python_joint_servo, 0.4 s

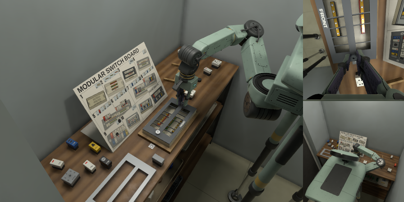R joints 64 109 -72 136 -64 89 -8, 531 48 867, 0 0 -100, 99 -13 0, 17. Torso joints 560. Base. Camera 235 742 1566, 41 -60 -69, -82 -57 1
arm.servo_j([1.121, 1.895, -1.248, 2.367, -1.118, 1.555, -0.147])
arm.gripper.move(0.017)
torso.move(0.560)
base.move(0.000, 0.000, 0.000)

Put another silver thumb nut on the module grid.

arm.servo_j([1.120, 1.901, -1.252, 2.365, -1.116, 1.549, 0.723])
arm.gripper.move(0.011)
